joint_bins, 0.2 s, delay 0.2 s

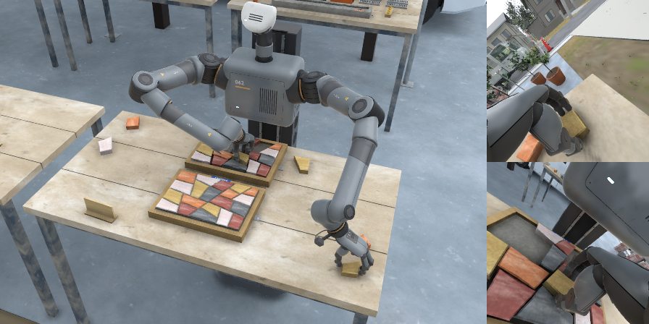R joints 88 51 -101 125 -58 62 83, 215 -28 33, 1 1 -100, -98 19 0, 37, tips 18 19 123, 26 72 125, 6 72 124, -14 43 56. L joints 91 69 -118 69 -100 71 -68, 591 484 -3, 0 1 -100, 0 -100 -1, 54, tips 17 -10 124, 27 -80 125, 6 -81 125, -13 -41 66. Torso joints 609. Base. Camera 1603 502 1190, -73 -27 -63, -35 94 0

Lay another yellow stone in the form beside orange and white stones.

128 128 128 128 128 128 128 58 128 128 128 128 128 128 128 128 128 128 128 128 128 128 128 128 128 128 128 99 128 126 128 128 131 128 128 127 127 128 128 128 128 128 128 128
